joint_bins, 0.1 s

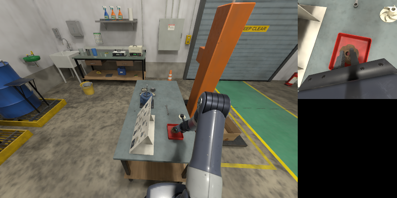R joints 14 57 93 79 24 63, 585 -36 831, 48 29 -83, 51 -86 -1, 19. Torso joints 541. Base. Camera 28 160 1580, 79 6 -61, 8 -100 0

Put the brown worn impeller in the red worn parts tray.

128 132 126 134 128 121 1 128 128 128 128
